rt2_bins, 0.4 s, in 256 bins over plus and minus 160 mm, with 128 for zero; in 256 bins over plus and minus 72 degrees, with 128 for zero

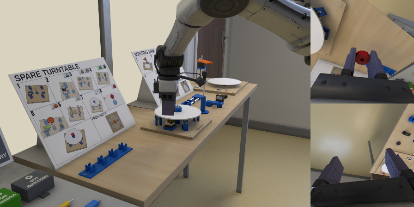R 532 101 1175, 0 0 -100, 0 100 0, 94. L 116 653 929, -1 0 -100, -99 10 1, 28. Base. Camera -776 643 1217, 96 6 -29, 6 -100 -1

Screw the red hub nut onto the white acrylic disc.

0 128 128 128 128 128 128 0 203 115 128 128 128 150 215 128 128 128
